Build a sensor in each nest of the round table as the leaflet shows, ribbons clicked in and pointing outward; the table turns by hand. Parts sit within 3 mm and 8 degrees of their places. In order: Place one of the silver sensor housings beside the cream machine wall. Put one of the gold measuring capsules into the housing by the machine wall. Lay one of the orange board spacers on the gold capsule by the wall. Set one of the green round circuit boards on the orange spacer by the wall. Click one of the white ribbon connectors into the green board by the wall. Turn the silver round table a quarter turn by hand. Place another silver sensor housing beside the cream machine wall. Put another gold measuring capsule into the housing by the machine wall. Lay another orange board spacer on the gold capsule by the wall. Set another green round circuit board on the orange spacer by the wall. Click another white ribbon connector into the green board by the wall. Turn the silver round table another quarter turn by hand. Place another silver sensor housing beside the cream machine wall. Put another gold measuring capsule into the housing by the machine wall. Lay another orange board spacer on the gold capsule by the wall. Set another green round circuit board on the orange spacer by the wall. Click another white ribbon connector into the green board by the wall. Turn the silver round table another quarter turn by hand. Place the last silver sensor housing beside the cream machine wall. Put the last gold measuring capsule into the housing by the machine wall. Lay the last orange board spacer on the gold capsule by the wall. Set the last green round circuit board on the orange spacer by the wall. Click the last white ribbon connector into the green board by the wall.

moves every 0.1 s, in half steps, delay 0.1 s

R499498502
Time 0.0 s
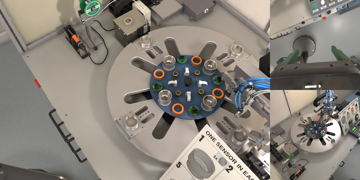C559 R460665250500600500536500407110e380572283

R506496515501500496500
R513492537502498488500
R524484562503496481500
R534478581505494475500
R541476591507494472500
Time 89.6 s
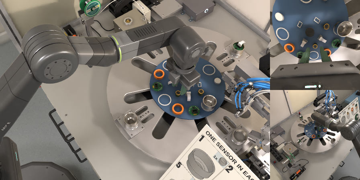C559 R531708372500600500558500419033e448620344

R500528497
R498524499
R497516497
R498508499
R498502499
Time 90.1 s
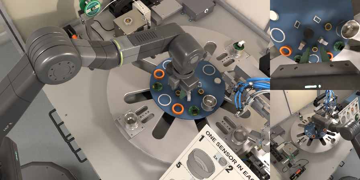C559 R531715372500600500558500419033e449622344

hold
hold
R498498499498500499467
hold
hold
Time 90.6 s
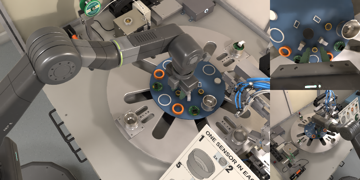C559 R531715372500600500558499419033e449622344

hold
hold
hold
R498494499
R498478499
R495460496
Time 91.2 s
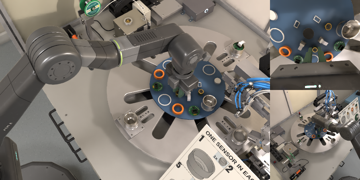C559 R531713372500600500558499419018e448622344

R481444489
R464440478
R443456463
R426480451
R419494448
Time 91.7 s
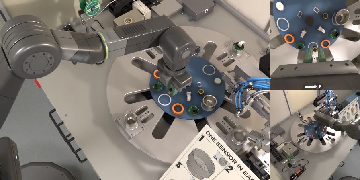C559 R521702366501600500558499419018e441609340

R416498448
R416498448
R419498448
R422500450
R429504454
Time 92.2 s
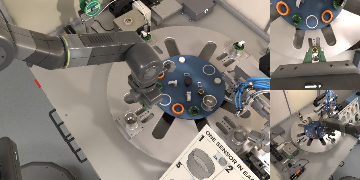C559 R497702351501600500558499419018e424590329

R447512467
R468518479
R485512490
R493504496
hold
